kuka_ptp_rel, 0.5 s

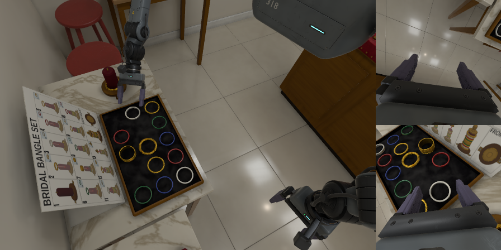R joints 33 74 -88 95 5 8 -122, 433 -358 74, 57 49 -66, 65 -76 0, 80. L joints 85 68 -100 122 -75 -10 -45, 376 326 228, 3 -4 -100, -12 -99 3, 94. Torso joints 633. Base. Camera 643 169 829, -37 -33 -87, -73 68 5

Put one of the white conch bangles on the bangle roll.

R: PTP_REL {A1 0.25, A2 -1.40, A3 -0.26, A4 -2.50, A5 -1.03, A6 2.69, A7 -1.78}
